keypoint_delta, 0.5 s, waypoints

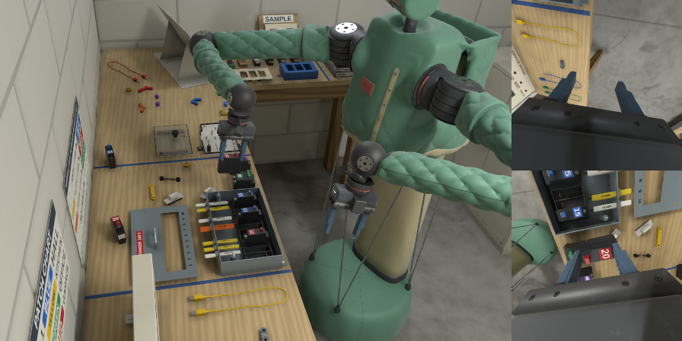R -33 959 1346, -13 98 -12, -95 -16 -26, 55. L 270 905 959, -20 96 -21, 97 22 9, 72. Base. Camera 1137, 3 60 80, 100 -5 0

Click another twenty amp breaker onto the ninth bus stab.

R541526396525491523537515534 L500500500 B500500500
